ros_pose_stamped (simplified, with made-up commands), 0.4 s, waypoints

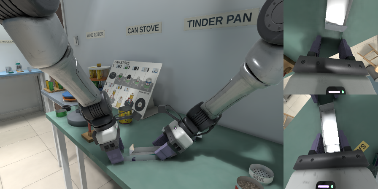R 27 -17 23, -9 76 -64, 99 12 0, 43. L 10 121 20, 4 -29 -96, -99 -13 0, 51. Base. Camera -458 16 351, 96 5 -28, 5 -100 -1
right_pose: {position: {x: 0.0272, y: -0.0168, z: 0.0233}, orientation: {x: -0.601, y: -0.678, z: -0.281, w: 0.315}}
right_gripper: {position: 0.0435}
left_pose: {position: {x: 0.0098, y: 0.1209, z: 0.0202}, orientation: {x: 0.742, y: -0.654, z: 0.111, w: 0.099}}
left_gripper: {position: 0.0514}
base: {forward: 0.0000, left: 0.0000, turn_left: 0.000}

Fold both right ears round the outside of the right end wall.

right_pose: {position: {x: 0.0274, y: -0.0170, z: 0.0233}, orientation: {x: -0.602, y: -0.678, z: -0.281, w: 0.316}}
right_gripper: {position: 0.0385}
left_pose: {position: {x: 0.0116, y: 0.1145, z: 0.0194}, orientation: {x: 0.742, y: -0.654, z: 0.111, w: 0.095}}
left_gripper: {position: 0.0214}
base: {forward: 0.0001, left: 0.0000, turn_left: 0.000}
